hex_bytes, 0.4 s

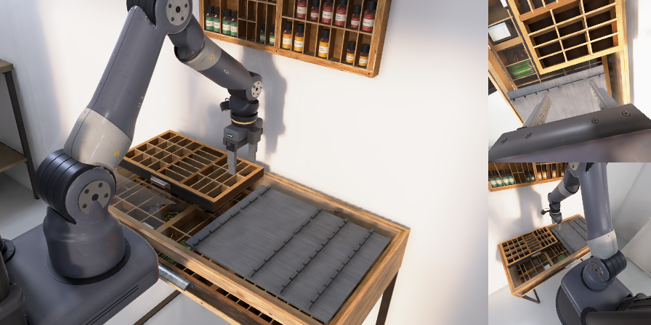R 12 647 1087, 0 100 0, 60 0 80, 77. Base. Camera 780, 1 51 86, 100 -3 0

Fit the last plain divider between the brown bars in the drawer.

70E7857FA8008008004CF800800800
